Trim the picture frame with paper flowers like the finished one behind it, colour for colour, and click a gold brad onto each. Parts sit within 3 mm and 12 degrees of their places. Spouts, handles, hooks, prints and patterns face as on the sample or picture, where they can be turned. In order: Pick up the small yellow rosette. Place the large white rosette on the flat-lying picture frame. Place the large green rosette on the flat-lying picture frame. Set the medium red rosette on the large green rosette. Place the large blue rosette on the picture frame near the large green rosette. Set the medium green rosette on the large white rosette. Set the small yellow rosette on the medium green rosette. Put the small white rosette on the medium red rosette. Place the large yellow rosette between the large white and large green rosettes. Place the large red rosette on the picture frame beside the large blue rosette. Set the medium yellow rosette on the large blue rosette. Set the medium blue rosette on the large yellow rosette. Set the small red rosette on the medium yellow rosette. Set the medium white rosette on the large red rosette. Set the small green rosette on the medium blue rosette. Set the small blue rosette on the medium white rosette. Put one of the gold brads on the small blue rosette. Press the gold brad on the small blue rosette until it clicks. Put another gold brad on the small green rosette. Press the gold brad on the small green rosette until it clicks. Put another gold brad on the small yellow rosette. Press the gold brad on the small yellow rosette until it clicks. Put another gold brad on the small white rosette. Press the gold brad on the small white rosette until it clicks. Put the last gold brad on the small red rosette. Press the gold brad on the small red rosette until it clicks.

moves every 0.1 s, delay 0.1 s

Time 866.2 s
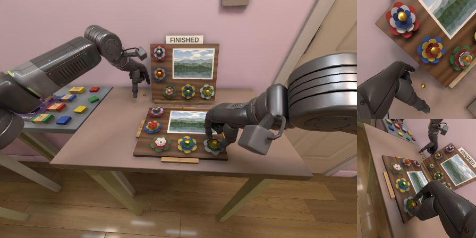C543 R524565304497600503441496580009t515530625i515564626m507543573r490541563l478541557e616533266 L460566376500600500470500405072t516512623i515395624m506456574r490460566l479461560e408534290 E503526

R500498499r500500502l501500501
R500495499r500500502
R500492499r500500502
R500490499l500499501
R500491499
R500494499
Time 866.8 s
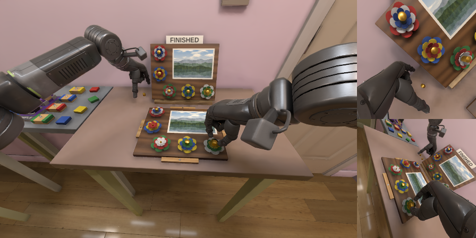C543 R524561304497600503441496580009t515530625i515564626m506543574r490541566l478540559e615531266 L460566376500600500470500405072t516512623i515395624m506456574r490460566l479461560e408534290 E503526

R500497499
Rl501499501
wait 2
Rt500506500i501493500
hold
R500500499t500506500i501493500
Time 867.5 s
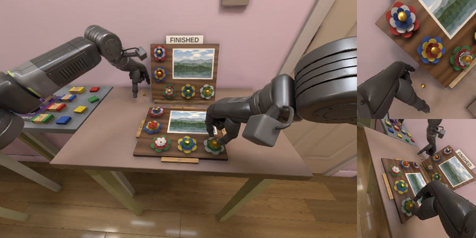C543 R524561304497600503441496580002t515534625i516559626m506543574r490541566l479539560e615531266 L460566376500600500470500405072t516512623i515395624m506456574r490460566l479461560e408534290 E503526

Rt500505500i501493500
Rt500505500i501493500
Rt500505500
hold
Rt501506498i501494498m500500499r500500499l500500499
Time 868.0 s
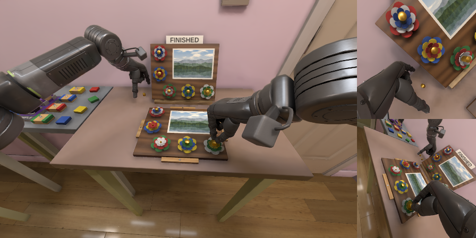C543 R524561304497600503441496580000t515539625i517551626m506543574r490541566l479539560e615531266 L460566376500600500470500405072t516512623i515395624m506456574r490460566l479461560e408534290 E503526

R500500499m501500497r500500497l500500498
Rt500505498i500497499l500500497
R500501499t500504499i499500500m500500499r500500499l500501499
Rm500500501r500500501
R500501499t501506498i501497499
R500501499t501507498i501495498m500500499r500500499l500500499
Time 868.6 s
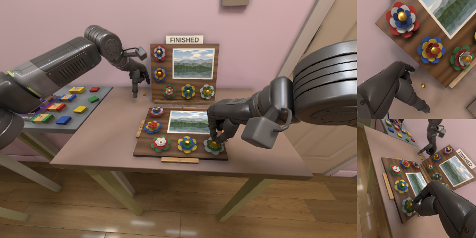C543 R524562304497600503441496580000t515540625i517552626m506543572r490540564l478540558e615532266 L460566376500600500470500405072t516512623i515395624m506456574r490460566l479461560e408534290 E503526

R500502499t501506498m500500498r500500498l500500498
R500503499m500500497r500500497
R500503499i501495499r500501498l501500498
R500504499t501507498i501493498
R500505499t501508497i501492497m500501498r500501498l500501498
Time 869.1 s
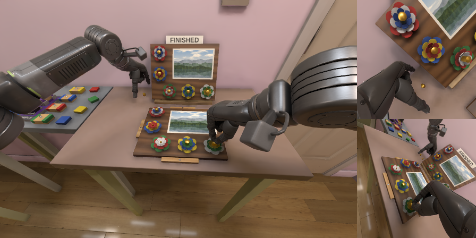C543 R524563304497600504441495580000t515541624i517552626m506543569r490541561l479540555e616532266 L460565376500600500470500405072t516512623i515395624m506456574r490460566l479461560e408534290 E503526

R500506499t501509498i501491497m500500497r500501498l500501498
R500506499m500500497r500501497
R500506499m500500497l500501498
Rt501508497i501492497
Rt501507498i501493498m500501500
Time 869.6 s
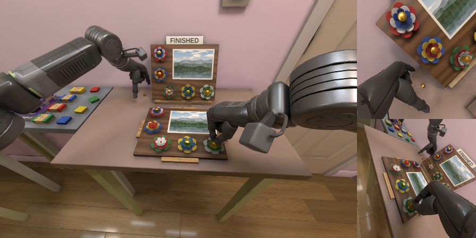C543 R524564304497600504441495580000t514541625i517551625m506544565r490542558l478542552e616533266 L460566376500600500470500405072t516512623i515395624m506456574r490460566l479461560e408534290 E503526

Rt501505498i501495498m500500502r500500501l501499501
Rt501502500i500499500m500500505r500499504l501498504
R500503499m500499506r500498505l501498505
R500499499r500500502l500500502
R500497499t501498500i500503501m500500503r500500502l500500502
R501495499t501490500i499511501m500500503r500500502l500500502
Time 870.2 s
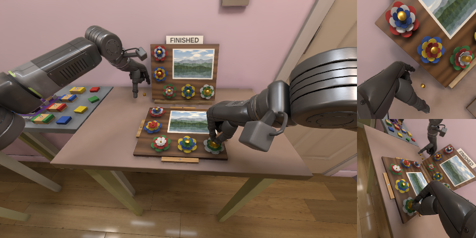C543 R524563304497600503441496580000t514540625i516552626m506543571r490541562l479540556e615532266 L460566376500600500470500405072t516512623i515395624m506456574r490460566l479461560e408534290 E503526

R502494498t501485499i498518500l500499503
R503495498t500486499i498518500m500500502r500500502l500500502
R502497499i499511499r500500502l500500501
Ri500503498
Ri500499499r500499501
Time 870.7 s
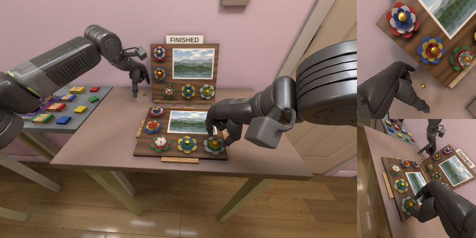C543 R525561304497600504441496580017t515525624i515571627m506544574r490541565l478539559e616532265 L460565376500600500470500405072t516512623i515395624m506456574r490460566l479461560e408534290 E503526

R500499499
hold
R499498499500499500500t500499501i500501500
R495498499499498499500
R488498500498497499500t500499500
R480498500498496498500e483491515
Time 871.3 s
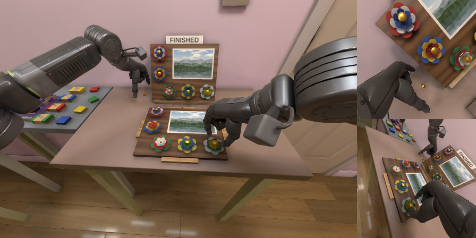C543 R523561304498600502439497579019t515523625i515570626m506544574r490540566l478539559e614531267 L460565376500600500470500405072t516512623i515395624m506456574r490460566l479461560e408534290 E503526

R472498500497494497500
R465499501496492496500
R465502501496492497500
R470505501497493497500
R480506500498495498500
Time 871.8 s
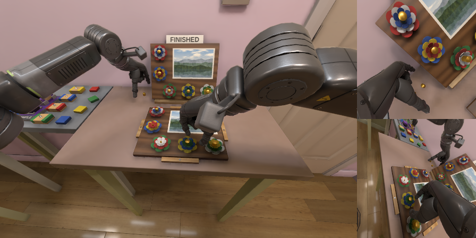C543 R507562304504600496430506571019t515523624i515570626m506544574r490540566l478539559e600527278 L460565376500600500470500405072t516512623i515395624m506456574r490460566l479461560e408534290 E503526

R491507499
R498507499
R501506499
R501505499
hold
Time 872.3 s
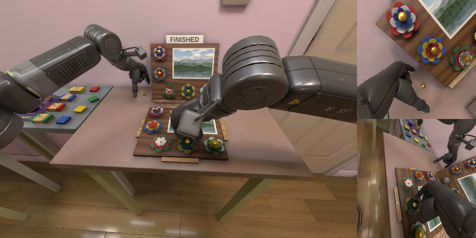C543 R505565304505600495428507569019t515523624i515570626m506544574r490540566l478539559e597529280 L460565376500600500470500405072t516512623i515395624m506456574r490460566l479461560e408534290 E503526

Rt500501500i500498500
R500499499t500503500i500496499m500500498r500500499l500500499
Rt500502500i500498500m499500500r499500500l501500500
Rt500502500i500497500
R500499499500500499500i500498500m500500499r500501499l500500499
R500499499500501499500m501500500r500501500l500500501
R499499499500502500500i500501500m500500501l500500501
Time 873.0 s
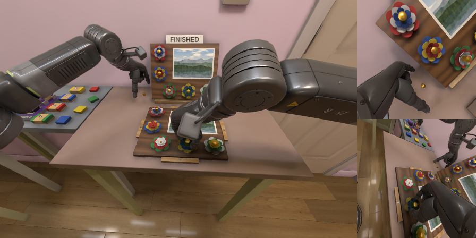C543 R505566304506600495428508569015t515525624i515567625m506543573r490540565l479539559e597529280 L460565376500600500470500405072t516512623i515395624m506456574r490460566l479461560e408534290 E503526

R499499498r500500501
R499499498500501500500t500501500i500499500
Rt500502500i500497500m500500498r500500499l500500499
R499499499499501500500t500501500i500499500m500501500r500499500l501500500
R499499498499502500500t500503500i500498500m500500499r500500499l500500499
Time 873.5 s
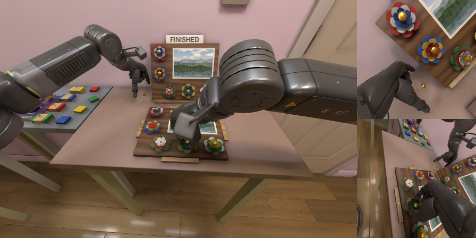C543 R504566304506600494430508571013t515526624i516566625m506543573r490541566l478539559e596528280 L460565376500600500470500405072t516512623i515395624m506456574r490460566l479461560e408534290 E503526

Rt500501500i499500500m500500501r500500501l500500501
hold
hold
Rl501500500
hold
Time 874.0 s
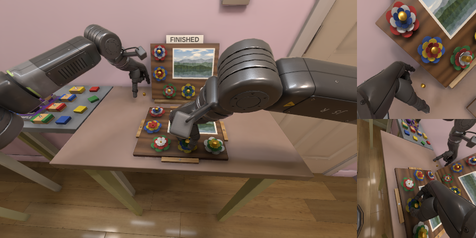C543 R504566304506600494431508572013t515527624i515566626m506543574r490540566l478539560e596528281 L460565376500600500470500405072t516512623i515395624m506456574r490460566l479461560e408534290 E503526

R501499499
hold
hold
hold
R501500499501503500500t500498500i500502500
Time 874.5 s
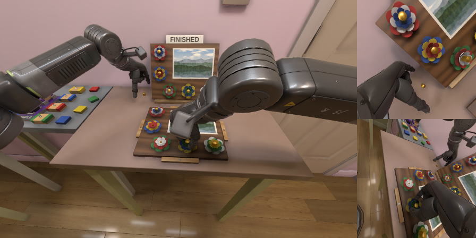C543 R504566304506600494431508572013t515527624i515566626m506543574r490540566l479539560e596528281 L460565376500600500470500405072t516512623i515395624m506456574r490460566l479461560e408534290 E503526

R502500500501505500500
R502499500500506500500i500501500
R502499500500505500500
R501499500499503499500
R500500500498501498500
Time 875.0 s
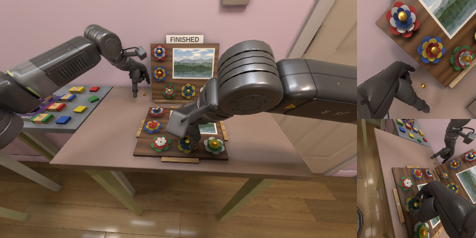C543 R505566304505600494437508577015t515525624i515568626m506543574r490540566l479539560e596527280 L460565376500600500470500405072t516512623i515395624m506456574r490460566l479461560e408534290 E503526

hold
hold
R500499499500498500500
R500499499500496500500
R500499498500495500500
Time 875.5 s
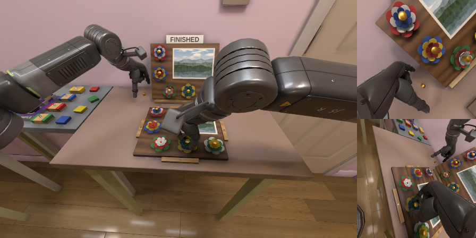C543 R504566304507599492436511576015t515525624i515568626m506543574r490540566l479539560e595527281 L460565376500600500470500405072t516512623i515395624m506456574r490460566l479461560e408534290 E503526

R500499498500495500500
R500499498500495500500
R500499498500496500500
R500499498500496500500
R500499498500496500500
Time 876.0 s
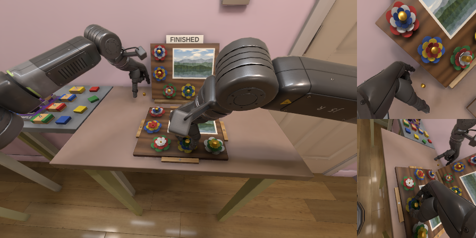C543 R504566304508599492430511571015t515525624i515568626m506543574r490540566l479539560e595528281 L460565376500600500470500405072t516512623i515395624m506456574r490460566l479461560e408534290 E503526

hold
R500499499
hold
hold
R501499499501502501500t500498500i500503500 Lt499495501i499505501
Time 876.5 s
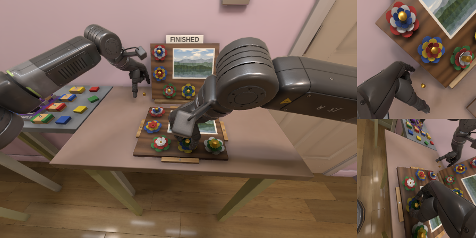C543 R504566304508599492428511569015t515525624i515568626m506543574r490540566l479539560e595528281 L460565376500600500470500405072t516512623i515395624m506456574r490460566l479461560e408534290 E503526

R501498499501504501500 L500499499500499500500t499489501i499511501
R501497499i500502500 Lt500487501i500511501
R500495499500502500500 L501499498500499500500t500487500i500512500
R500493499e498494499 Lt500488500i500513500
R502490499500501500500t501498500i500502500 L500499499500499500500t500487500i500513500
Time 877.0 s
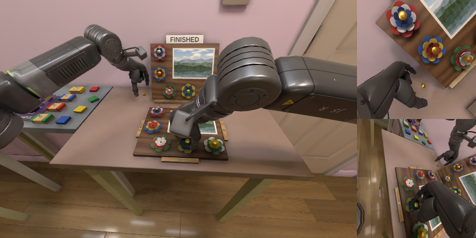C543 R504565304507599493431510572018t515524624i515570626m506543574r490540566l479539560e595527281 L460566376500600500471500404048t515496624i515410625m506456574r490460566l479461560e408534290 E503526

R508487500501503500500t501495500i500505500 Lt500487500i500513500
R516484502501505501500t500496500 L501499499500499501500t500488500i500512500
R528485503501509501500 Lt500490500i500512500
R540488505502512501500 L501499498501499500500t500492500i500511500
R548490506503515501500t500499500 L500499498501498500500t500491500i500505500
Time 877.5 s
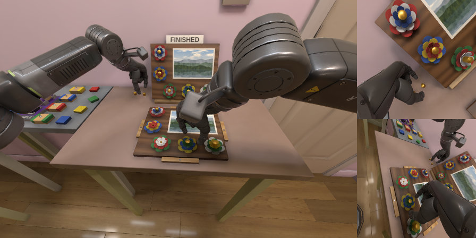C543 R513559305505600493438508578025t515519624i515575626m506543574r490540566l479539560e604525275 L460566376500600500472500404020t515479624i515430625m506456574r490460566l479461560e408534290 E503526

R551492506503516501500 Lt500498500i500502500
R552492506502517501500e533505470 L500499499500499500500t500499499i500504499m500500499r500500498l500500499
R551493507502517501500e530504469 Lt500499500i500502500m499500500r500500499l499500500
R549493507502516501500 L500499499500499500500t500498500m499500500
R545493505503514501500 L500499499500499500500t500498500i500501500m500500499r500500499l500500499
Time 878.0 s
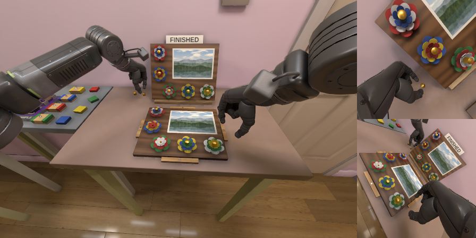C543 R538555309501600497464503593026t515519624i515575626m506543574r490540566l479539560e619528259 L460566376500600500474500403012t515473624i515436625m506457574r490460565l478461559e407533290 E503526

R537495504502512500500 L500500499500499500500i500501500m500500501r500500501l501500500
R529496504501510500500 L500500499500499500500t500498500i500502500m501500500
R519496503501507500500 L500499499500499500500t500498500i500502500m500500499r500500499l500500499
R512497501501504500500 Lt500500501i500501500m500500501r499500500l500500501
Lt500499500i500499500m500500501l500500501
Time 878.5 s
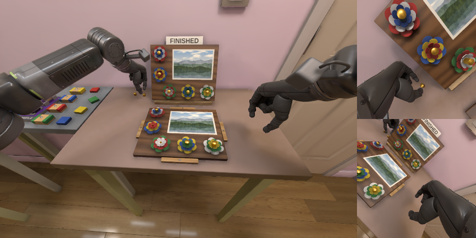C543 R554554312500600500481500598026t515519624i515575626m506543574r490540566l479539560e625531252 L460567376500600500476500403009t515471624i515438625m506457573r490460565l479461559e408534290 E503526

Lr500500501
R499499499
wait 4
R499498499
R498498499
hold
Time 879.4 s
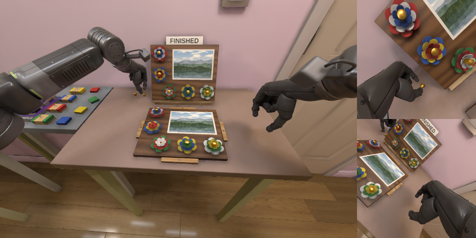C543 R555554312500600500481500598026t515519624i515575626m506543574r490540566l479539560e625531251 L460567376500600500476500403008t515470624i516436625m506457574r490460566l479461560e408534290 E503526

hold
R500499499
hold
L500501499501500500500
L500504499503500499500
L500508499504500499500
L500510498
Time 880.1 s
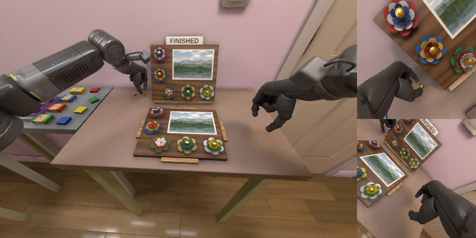C543 R555554312500600500481500598026t515519624i515575626m506543574r490540566l479539560e625531252 L460568376501600503476503403008t515470624i516436625m506457574r490460566l479461560e406535289 E503526

L500509499t500496500i500505500
L500505499
Lt500496500i501505500
L500500499t500496500i501505500
Lt500499499i500503499
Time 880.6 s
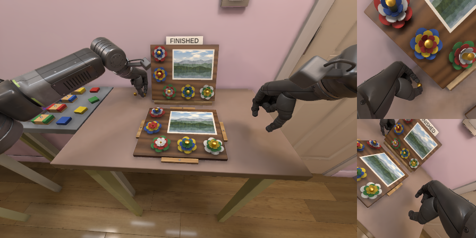C543 R555554312500600500481500598026t515519624i515575626m506543574r490540566l479539560e625531252 L460571376501600504476504403003t515466624i516441626m506457574r490460566l479461560e405537289 E503526

Lt500495498i500506497m500500498r500500498l500500498
Lt501494498i501507497m500500497r500500497l501500497
Lt501493498i501506498m500500497
Lm500500497r500500497l501499497
Lm500500497r500500497
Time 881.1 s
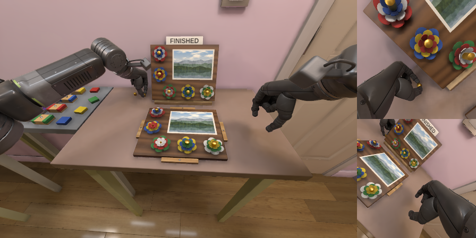C543 R555554312500600500481500598026t515519624i515575626m506543574r490540566l479539560e625531252 L460572376501600504476504403002t515466624i516442625m507456571r490460563l479461557e405537289 E503526

L499496499m500500497l500500498
L499493498m500500497r500500497l500500498
L500487494500499500500
L501483486500498500500m500500497r500499498l500499498
L502482475500497500500
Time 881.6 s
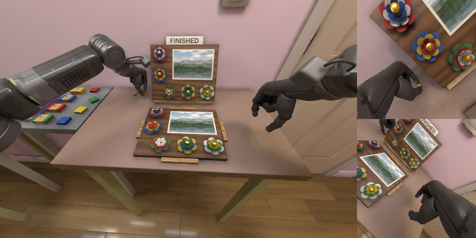C543 R555554312500600500481500598026t515519624i515575626m506543574r490540566l479539560e625531252 L460567374501600504478504403002t516466624i516442625m507456567r490460559l479460553e404535288 E503526

L502486462500496500500
L503491452500495500500m500499499r499499499l500499499e478491484
L505494447500495500500
L506496446500495500500
L508496445499494500500
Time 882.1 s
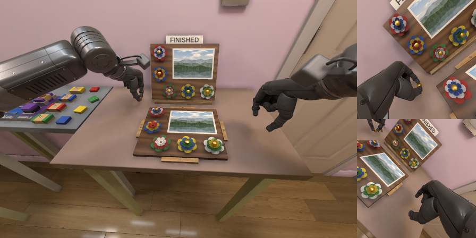C543 R555553312500600500481500598026t515519624i515575626m506543574r490540566l479539560e625531252 L463563351500600505486505401002t516466624i516442625m507455565r490459558l478459552e394531280 E503526

L510497445499494500500e489492489
L512496446499494500500
L515496447499494500500
L520495448499495500500
L526496453499495500500
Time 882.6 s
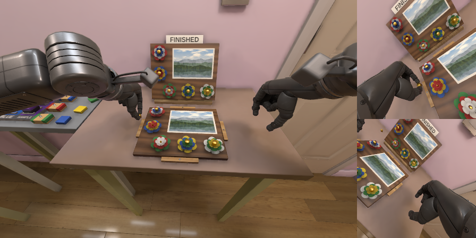C543 R555553312500600500481500598026t515519624i515575626m506543574r490540566l479539560e625531252 L470561323500600505496505400002t516466624i516442625m507455565r490459558l478459552e392526277 E503526

L531495459499495500500e527481515
L532496466499495500500e532480515
L528496473499496500500e530483513
L521497481499497500500e524488510
L513497488
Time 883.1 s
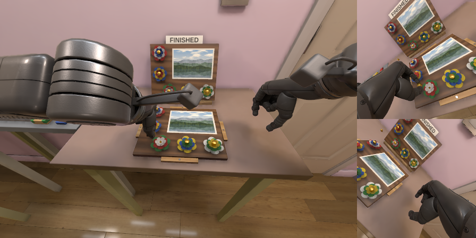C543 R555553312500600500481500598026t515519624i515575626m506543574r490540566l479539560e625531252 L484560307500600504504504400002t516466624i516442625m507455565r490459558l478459552e405518284 E503526

L506498493500499500500
L502499496
hold
hold
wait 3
L499499500
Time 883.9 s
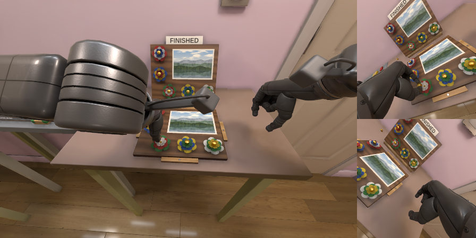C543 R555553312500600500481500598026t515519624i515575626m506543574r490540566l479539560e625531252 L486560306500600504505504400002t516466624i516442625m507455565r490459558l478459552e408517285 E503526

hold
hold
hold
L500502499
L501504499
L501506499
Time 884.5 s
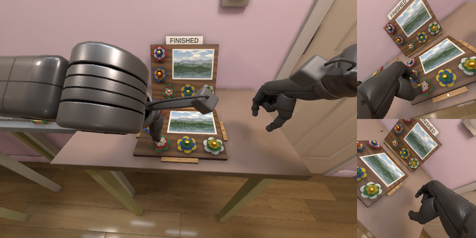C543 R555553312500600500481500598026t515519624i515575626m506543574r490540566l479539560e625531252 L486561306500600504505504400002t516466624i516442625m507455565r490459558l478459552e408517285 E503526

L500507500
L500506500
L500505499
L499504499
L499503499
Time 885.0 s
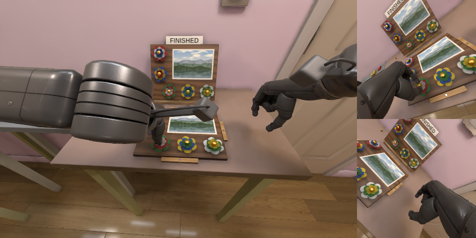C543 R555553312500600500481500598026t515519624i515575626m506543574r490540566l479539560e625531252 L486564306500600504505504400002t516466624i516442625m507455565r490459558l478459552e409519286 E503526

L499501499
L499501499t501495499i501504499r500499500
Lt500498500i500501500
Lt500501500i500499500r500501500
Lt500501500r500501500
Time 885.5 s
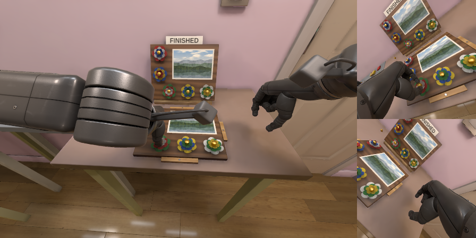C543 R555553312500600500481500598026t515519624i515575626m506543574r490540566l479539560e625531252 L486565306500600504505504400003t516467624i516441625m507455565r490458558l478459552e408520286 E503526

Lt500502500i500498500
hold
hold
Li499498500m500501503r500500502l500501502
Lt499501500i499497500m500502504r500501504l501502503
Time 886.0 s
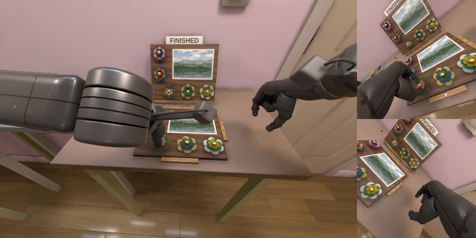C543 R555553312500600500481500598026t515519624i515575626m506543574r490540566l479539560e625531252 L486565306500600504505504400006t516468624i516439625m507455566r490459558l478459552e408520286 E503526

Lm500500503l501502503
Lm500500502l501502503
Lt500501500m500500502r500500502l501501503
Lr500500502l500500502
Lm499500502r500500502l500500502
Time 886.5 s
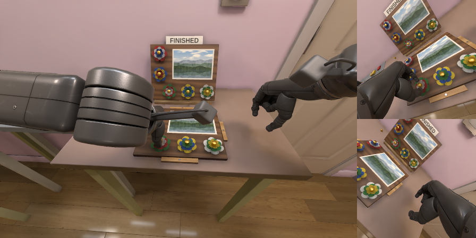C543 R555553312500600500481500598026t515519624i515575626m506543574r490540566l479539560e625531252 L486565306500600504505504400008t515470624i515436625m507457570r490460563l479462557e408520286 E503526

L500498499m499500502r500500502
L500495499m500500502r500500502l500500502
L499492499m500500502r500500502
L499491499m500500502
L499491500m500500502
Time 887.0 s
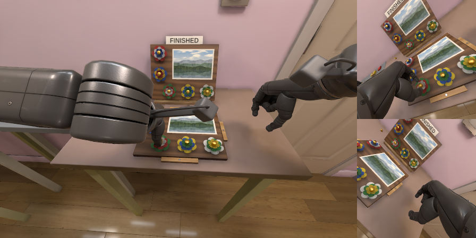C543 R555553312500600500481500598026t515519624i515575626m506543574r490540566l479539560e625531252 L486563306500600504505504400008t515470624i515436625m506457573r490460566l478461560e408519286 E503526

L499493500
hold
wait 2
L500500499t500496500i501505500
hold
Lt500496500i501505500
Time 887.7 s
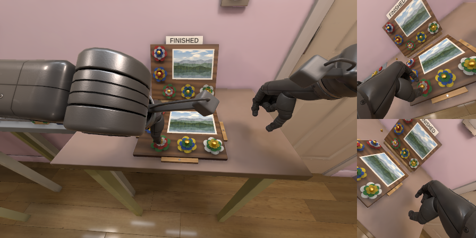C543 R555553312500600500481500598026t515519624i515575626m506543574r490540566l479539560e625531252 L486561306500600504505504400005t515468624i516439626m506457574r490460566l478461560e409518286 E503526

Lt500496500i500505500
Li500505500
Lt500496500i501505500
Lt500496500i501505499
Lt500496500
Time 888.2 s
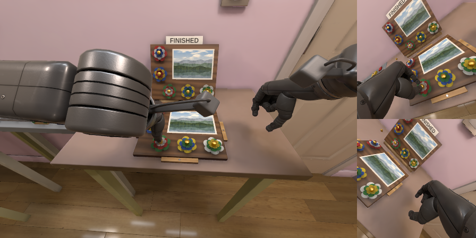C543 R555553312500600500481500598026t515519624i515575626m506543574r490540566l479539560e625531252 L486561306500600504505504400000t515463624i516445626m506457574r490460566l478461560e409518286 E503526

Lt500496500
L499500499i500501500
Lt500496499i500504499m500500499r500500499l501499499
L499501499i500505499m500500497r500500497l501499498
Lt500496498l501500497
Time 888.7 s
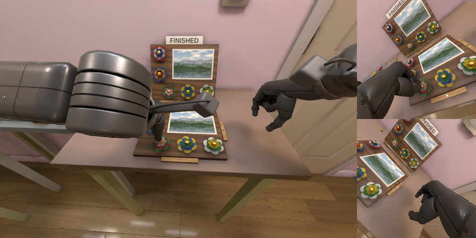C543 R555553312500600500481500598026t515519624i515575626m506543574r490540566l479539560e625531252 L486562306500600504505504400000t515459625i516448626m506457574r490460565l479461559e409518286 E503526

L500500499i501505498m500500497r500500497l500500497
L500500499i501505498m500500497r500499498
L499501499r500499498l500499499
L499503499l500499499
L499503499
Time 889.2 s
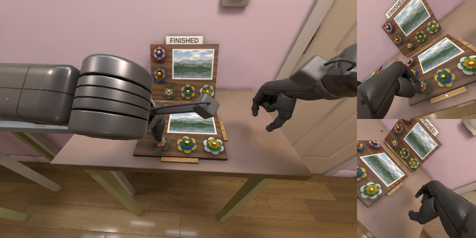C543 R555553312500600500481500598026t515519624i515575626m506543574r490540566l479539560e625531252 L486563306500600504505504400000t515460624i517449625m506457569r490459561l479460556e409519286 E503526

L499503499t501493498i501506498
L499505499t501492498i501507498m500499498r500499498l500500499
L499506499m500500497l500499498
L499507499m500500497r500499498
Lm500499498r500499498l501499498
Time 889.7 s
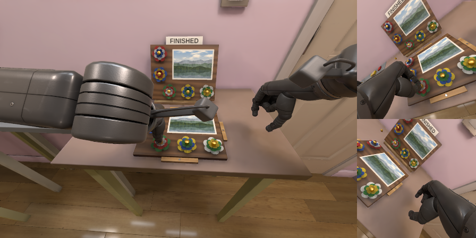C543 R555554312500600500481500598026t515519624i515575626m506543574r490540566l479539560e625531252 L486564307500600505505505400000t515459624i517449625m506456566r490458559l478459554e409520287 E503526

hold
hold
hold
L499504499
L499501499t501493498
L499498499t501500500i500499500m500501502r500501501l500501501
